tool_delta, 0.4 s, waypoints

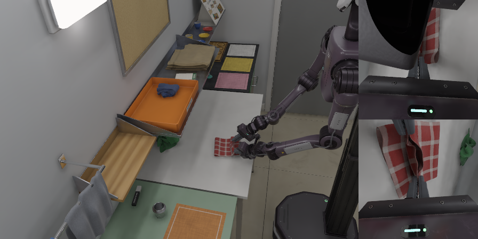R 231 1284 1485, -69 71 17, -70 -71 10, 3. L 229 1283 1382, -51 59 62, 70 71 -10, 2. Base. Camera 1324, -5 59 80, 100 8 0

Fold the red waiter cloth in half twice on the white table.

R501501502500500500497 L499499501500500500498 B500500500
